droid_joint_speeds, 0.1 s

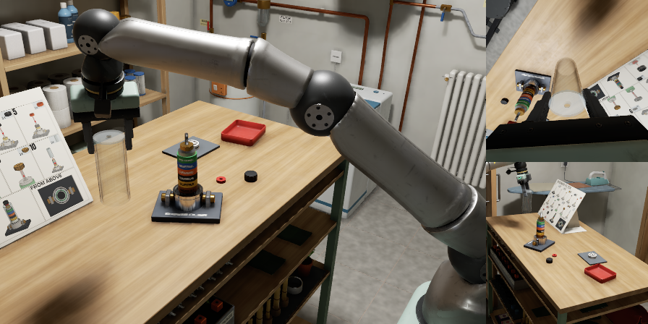R joints -28 45 -9 38 -7 89 60, 674 240 258, 21 -16 -97, 61 79 0, 57. Torso joints 464. Camera 14 778 651, 49 -74 -46, -82 -57 3

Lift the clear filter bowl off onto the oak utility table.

[-0.19, 0.11, -0.04, 0.38, 0.00, -0.42, 0.46, 0.57, 0.000]
